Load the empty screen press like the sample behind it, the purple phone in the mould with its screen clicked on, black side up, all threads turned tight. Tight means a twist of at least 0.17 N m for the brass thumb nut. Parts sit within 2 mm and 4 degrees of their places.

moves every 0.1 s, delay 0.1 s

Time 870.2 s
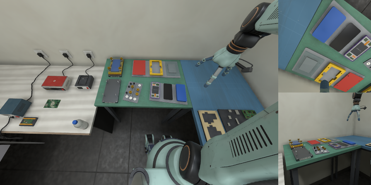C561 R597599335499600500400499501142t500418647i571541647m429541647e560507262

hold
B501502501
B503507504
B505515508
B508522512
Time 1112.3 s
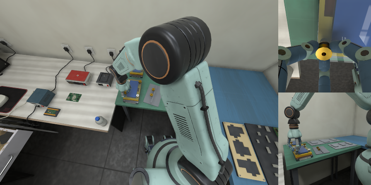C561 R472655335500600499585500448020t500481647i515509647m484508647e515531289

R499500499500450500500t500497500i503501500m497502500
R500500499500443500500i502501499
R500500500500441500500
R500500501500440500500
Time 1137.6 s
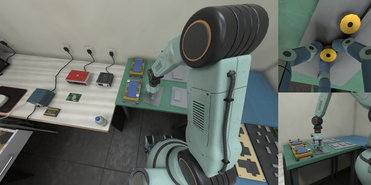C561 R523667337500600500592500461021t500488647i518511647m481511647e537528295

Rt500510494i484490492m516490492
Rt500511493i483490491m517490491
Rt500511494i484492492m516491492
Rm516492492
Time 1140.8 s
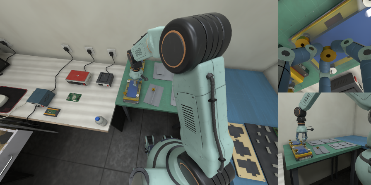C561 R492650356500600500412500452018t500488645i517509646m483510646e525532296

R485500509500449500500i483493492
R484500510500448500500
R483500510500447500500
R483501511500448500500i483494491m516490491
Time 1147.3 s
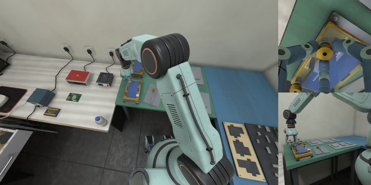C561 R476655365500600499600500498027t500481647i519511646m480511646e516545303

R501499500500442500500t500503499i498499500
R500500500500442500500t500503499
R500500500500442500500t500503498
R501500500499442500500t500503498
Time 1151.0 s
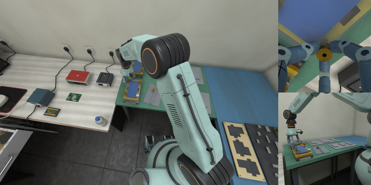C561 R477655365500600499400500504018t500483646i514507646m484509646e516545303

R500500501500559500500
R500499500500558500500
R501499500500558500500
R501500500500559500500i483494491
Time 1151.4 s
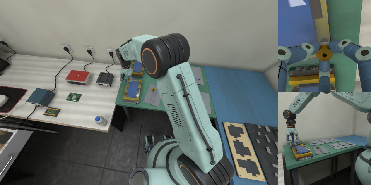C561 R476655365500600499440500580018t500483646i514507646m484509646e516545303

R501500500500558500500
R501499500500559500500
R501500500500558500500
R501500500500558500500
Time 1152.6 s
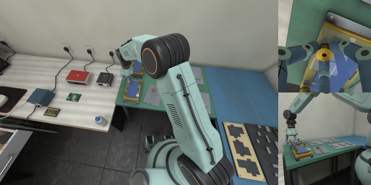C561 R477655366499600499586500449018t500483646i514508646m484508646e516545303

R500500498500534500500
R500500498500512500500
hold
hold
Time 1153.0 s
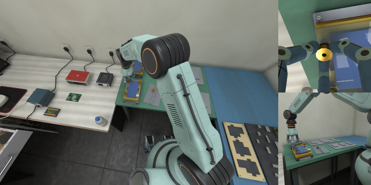C561 R477656365499600499567500425018t500483646i514508646m484508646e516545303

R500499499500493499500t500510496i487496494m510491494
R500499499500483500500t500503498i496498498m504497498
R499500499500466500500t500499500i501500500m499501500
R500500499500451500500t500497500i503501500m498502500
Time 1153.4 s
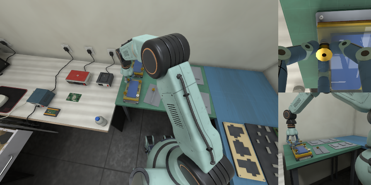C561 R477655366500600499579500438020t500482646i514509646m483507646e516545303

R500500499500444500500i503501500m498502500
R500500499500442500500
R500500500500443500500m500501500
R500500500500443500500
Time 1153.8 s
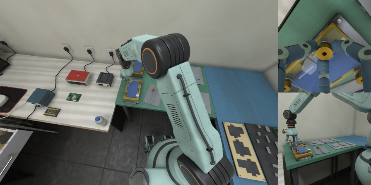C561 R477655365500600500596500527026t500479646i517510647m481509646e516545303

R500500500500443500500i501500500
R500500500500443500500
R500500500500443500500
R500500500499444500500t500499500
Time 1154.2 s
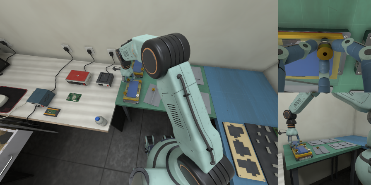C561 R477655365500600500551500586026t500479646i518510647m481510646e516545303

R500500500499444500500i501501500m500501500
R500500500500443500500
R500500500500442500500
R500500500500443500500
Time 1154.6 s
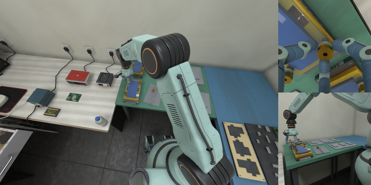C561 R477655365500600499469501595027t500478646i519511647m481511646e516545303

R500500500500443500500
R500500500500444500500
R500500500500443500500
R500500500500443500500
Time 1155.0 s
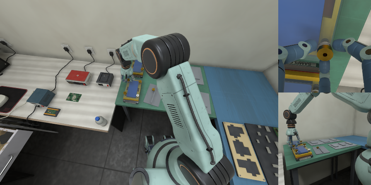C561 R477655365500600499408500539028t500478646i519511647m481511646e516545303

R500500500500443500500
R500500500500443500500
R500500500500443500500
R500500500500444500500
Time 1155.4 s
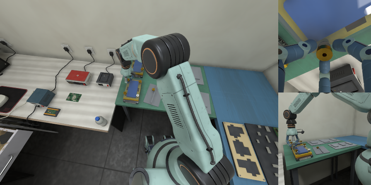C561 R477655365500600499410499456028t500478646i519511647m481511646e516545303

R500500500500444500500
R500500500500443500500
R500500500500443500500
R500500500500446500500
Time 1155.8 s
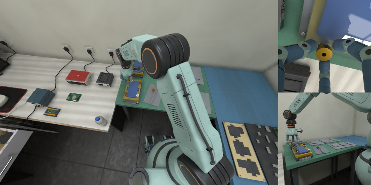C561 R477655365500600499474499403028t500478646i519511647m481511646e516545303

R500500500500459500500
R500500500500475500500t500505500i496497500m504498500
R500500500500488500500
Rt500505500i496497500m504498500
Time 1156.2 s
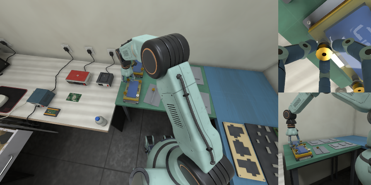C561 R477655365500600499527499404024t500480647i518510647m483510647e516545303

Rt500499500i495498500m500499500
Rt500502499i498499499m502499499
Rt500507497i493496496m508495496
Rt500512495i489494493m513493493
Ri489494494m512493494
R500500500500502500500
R500499500500514500500
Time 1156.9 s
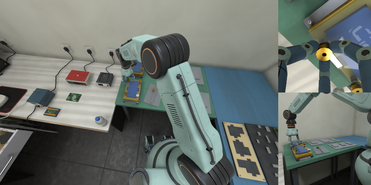C561 R477655365500600499528499404019t500482647i515508646m485509646e516545303

R500499500500529500500
R500500500500543500500
R500500499500552500500
R500500499500556500500i488495494m511491494
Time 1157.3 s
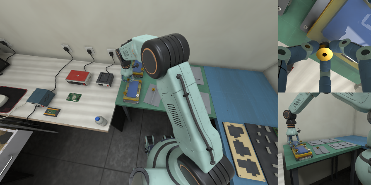C561 R477656365500600499488499401019t500482646i515507646m485510646e516545303

R500499500500557500500t500512495i486494493m513490493
R500499500500557500500t500513494i484494492m514489492
R500500500500557500500m515489491
R500500500500557500500t500513494
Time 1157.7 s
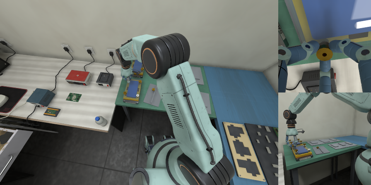C561 R477656365499600499412499452018t500483646i515507646m485510646e516545303

R500500500500557500500
R500499500500557500500
R500499500500557500500
R500500500500557500500
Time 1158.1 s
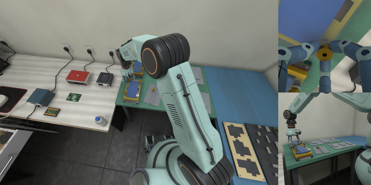C561 R477656365500600499406500535018t500483646i515507646m485510646e516545303

R500500500500557500500
R500499500500556500500i483493491m514488491
R500500500500557500500
R501500500500557500500
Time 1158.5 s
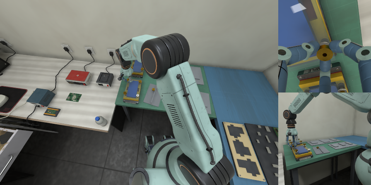C561 R476656365500600499455500589018t500483646i515508646m485510646e516545303

R501499500500557500500
R501499500500557500500
R501500500500557500500
R501500500500557500500
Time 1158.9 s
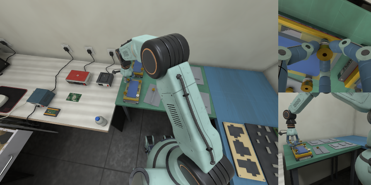C561 R476656365500600499548501588018t500483646i515508646m485509646e516545303

R501499500500557500500
R501500499500557500500
R501500499500556500500i483494491m514488491
R501499499500556500500
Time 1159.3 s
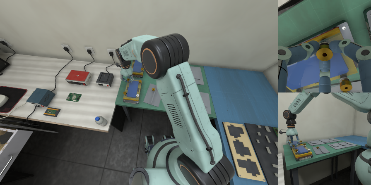C561 R476656365500600499598501522018t500483646i515508646m485509646e516545303

R501500499500558500500
R501500499500557499500
R500499499500552499500
R500500499500533500500
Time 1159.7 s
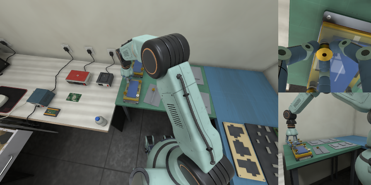C561 R477656365500600499586500449018t500482647i514508646m485509646e516545303

R500500499500512500500
hold
hold
R500499499500493500500t500510495i488495494m511491494
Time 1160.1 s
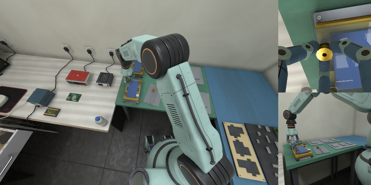C561 R476656365500600499568500426018t500483647i514508646m485508646e516545303

R500499499500483500500t500503498i496498498m504497498
R500499499500466500500t500499500i501500500m499501500
R500500499500451500500t500497500i503501500m498503500
R500500500500444500500i503501500m498503500
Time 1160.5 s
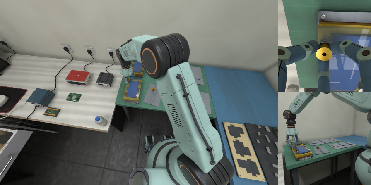C561 R476656365500600499590500456021t500481647i515510646m483508646e516545303

R500500500500442500500t500498500
R500500500500442500500
R500500500500441500500
R500500501500441500500i501500500
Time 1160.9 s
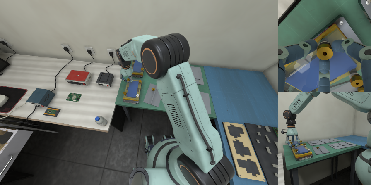C561 R477656365500600500592500540026t500479647i518510646m481510646e516545303

R500500501499443500500
R500500500499443500500
R500500500500442500500m500501500
R500500500500442500500
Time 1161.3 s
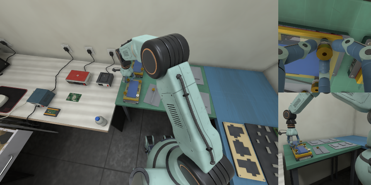C561 R477656365500600499529501596027t500479647i518510646m481510646e516545303

R500500500500442500500
R500500500500442500500
R500500500500442500500
R500500500500442500500
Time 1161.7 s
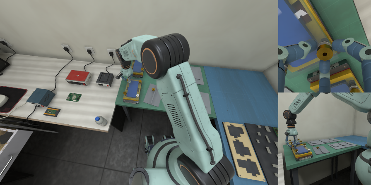C561 R477656365500600500455500589027t500479647i518510646m481511646e516545303

R500500500500442500500
R500500500500442500500
R500500500500442500500
R500500500500442500500
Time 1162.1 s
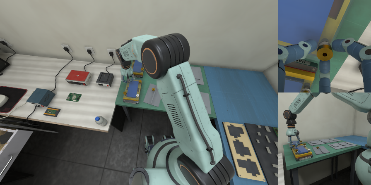C561 R477656365499600499401499512027t500479647i518510646m481511646e516545303

R500500500500442500500
R500500500500442499500
R500500500500442499500
R500500500500442500500
